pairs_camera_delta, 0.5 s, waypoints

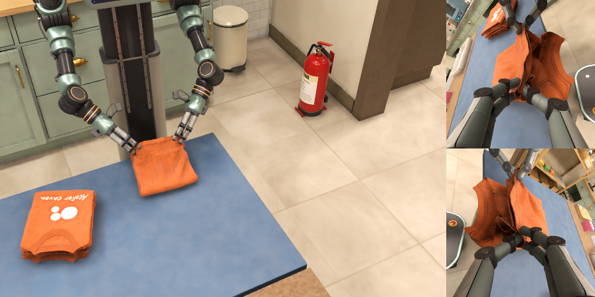R -281 -2 1594, 75 62 23, 25 5 -97, 0, tips 0 -5 146, 12 6 148, -12 2 146. L -143 -36 1632, -44 89 -7, -26 -5 96, 0, tips 0 7 146, 12 -7 147, -12 -8 148. Base. Camera 1162, 1 -73 -68

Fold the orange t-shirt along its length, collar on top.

R: position x=-5 y=-18 z=+13 rotation rx=-6.2 ry=+1.4 rz=-1.6 grip=+1 thumb thumb_x=+0 thumb_y=+30 thumb_z=-19 index index_x=+0 index_y=-27 index_z=-15 middle middle_x=+0 middle_y=-20 middle_z=-12 | L: position x=-5 y=-15 z=+9 rotation rx=-6.2 ry=+1.4 rz=-1.4 thumb thumb_x=+0 thumb_y=-31 thumb_z=-19 index index_x=+0 index_y=+24 index_z=-13 middle middle_x=+0 middle_y=+26 middle_z=-14 | base forward=+0 left=+0 turn_left=+0.0
